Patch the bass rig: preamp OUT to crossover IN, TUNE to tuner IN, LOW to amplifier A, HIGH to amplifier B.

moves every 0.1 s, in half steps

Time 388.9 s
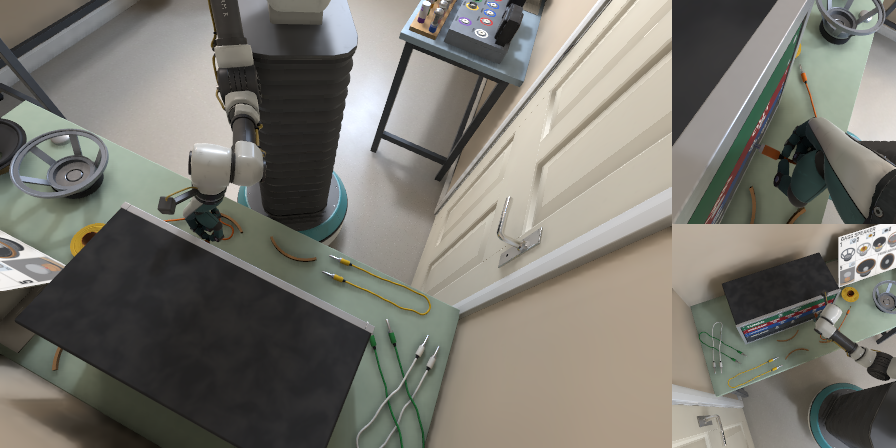C562 R450679328532584456422550538000t518537605i519554607m506543573r490540565l478539558e458645418

R499496499t500501500i500497500m500500497r500500497l501501497
R497496494m500500497r500500497
R494496489i500498500m500500497l500500498
R494496483m500500497r500501498l500500498
R494496480m500501499
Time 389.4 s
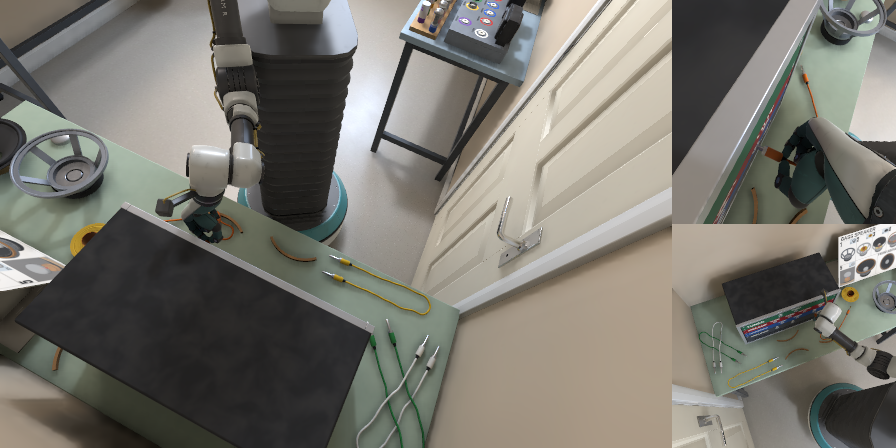C562 R449680326532584456422550538000t516536605i519555608m506543567r490541560l479540554e458644416

R492496479
R489496476t502501500l500500501
R489496476i500498499m500500501r500500501
R491496475m500500502l500500502
R491496478t502500501m500500503r500500502
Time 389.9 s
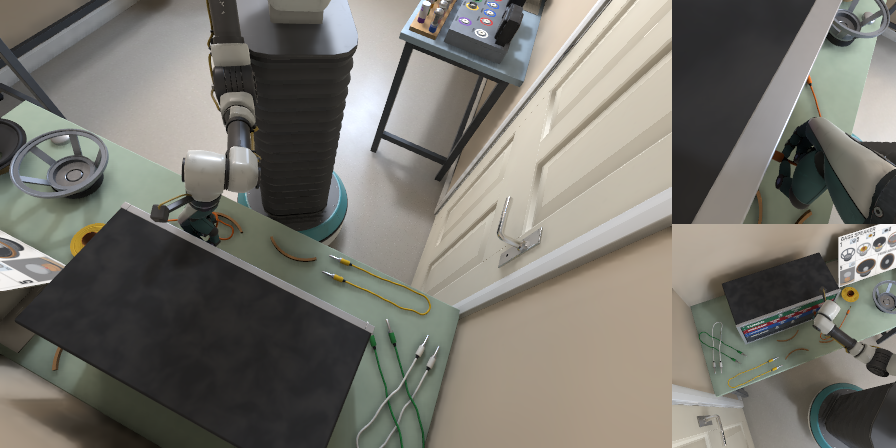C562 R448680324532584456422550538000t515536605i519555608m506544568r490541561l478540555e456643414

R492496479l501500502
R495496487t504502500i501495498l501500501
R503496500m500500499r500500499l500500499
R506498508m500500498
R507498510r500500498l500500498
